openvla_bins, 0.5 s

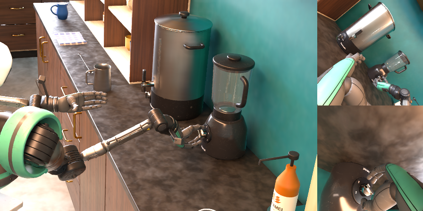R 150 105 1932, 84 -18 51, -19 78 59, 46, tips 15 18 124, 24 81 126, 7 77 125, -10 40 66, -22 39 60. L -242 -7 1955, 82 22 -52, -57 32 -76, 96, tips 15 36 106, 21 -129 107, 4 -130 108, -13 -130 105, -30 -124 85. Camera 1011, 6 -90 -43

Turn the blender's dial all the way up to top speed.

90 130 76 76 131 109 117 128 128 128 128 125 128 128 128 128 128 128 128 128 128 128 128 128 128 128 128 128 255 128 128 128 128 128 128 128 128 128 128 128 128 128 128 128
